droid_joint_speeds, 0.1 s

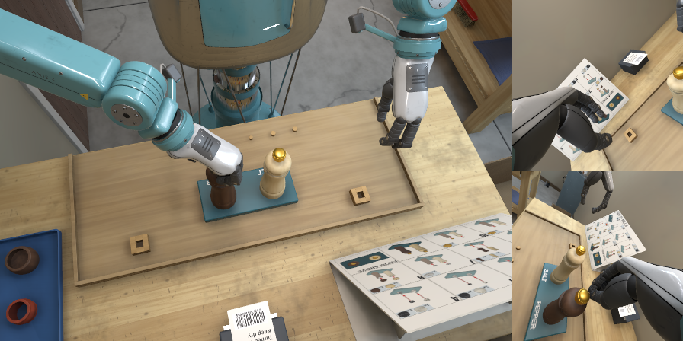R joints 116 47 -120 115 88 -35 15, 466 -130 204, 0 0 -100, 59 81 0, 0, tips 17 49 122, 24 57 124, 7 51 124. L joints 119 49 -112 128 62 -67 80, 462 169 248, 0 0 -100, -99 11 0, 31, tips 15 -24 124, 24 -70 125, 7 -70 125. Torso joints 342. Base. Camera 735 -155 819, -39 13 -91, 24 97 4

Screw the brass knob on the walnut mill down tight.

[0.07, 0.00, 0.09, -0.05, 0.20, -0.11, -0.14, 1.00, -0.007, -0.060, 0.029, 0.003, 0.030, 0.016, -0.001, 0.025, 0.018, 0.00, 0.00, 0.00, 0.00, 0.00, 0.00, 0.00, 0.67, 0.000, 0.000, 0.000, 0.000, 0.000, 0.000, 0.000, 0.000, 0.000, 0.000, 0.000, 0.000, 0.00]
